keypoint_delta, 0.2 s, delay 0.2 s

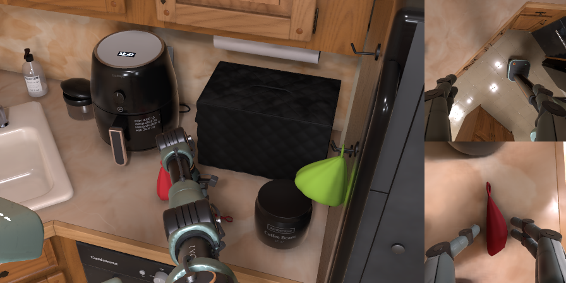R -28 1006 898, 28 96 -9, -29 0 -96, 53, tips 0 -36 145, 12 34 147, -12 34 146. L -776 437 208, 0 100 0, 88 0 47, 126, tips 0 75 145, 12 -74 147, -12 -74 147. Camera 1027, 0 64 76, 100 0 0

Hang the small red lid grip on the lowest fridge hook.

R500500500499500496502500506t500505500i500495500m500496500 L500500500
